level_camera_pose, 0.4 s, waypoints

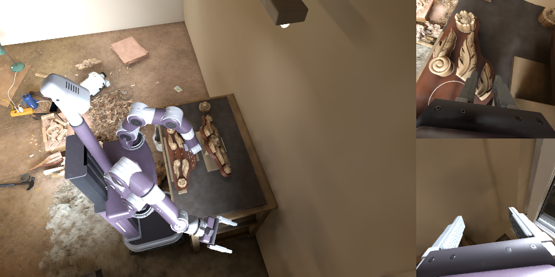R 105 1106 242, 89 41 -18, -24 11 -96, 94. L -105 1438 886, -22 78 59, 94 0 35, 36. Base. Camera 2302, 1 84 54, 100 -1 0
R526777311589541482476511404094 L474860471478578559594500535036 B500500500

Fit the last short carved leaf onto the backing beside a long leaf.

L472845475476578558592500539036
